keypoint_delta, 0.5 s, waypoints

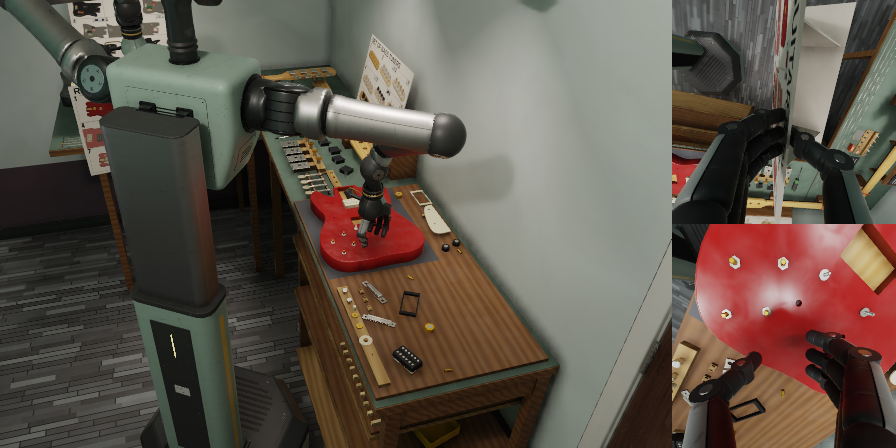R 125 1024 1361, 2 100 3, 55 -4 83, 50, tips 0 -35 145, 23 33 147, 0 33 147, -23 33 147. L -600 721 1747, -3 100 7, -44 -7 90, 0, tips 0 9 144, 23 -6 146, 0 -6 146, -23 -6 146. Base. Camera 1122, 1 59 81, 100 -2 0

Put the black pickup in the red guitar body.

R531502321480500510518500487t500500500i500500500m500500500r500499500 L500499499500500501500500501t500479488i500516491m500513494r500514493 B500500500
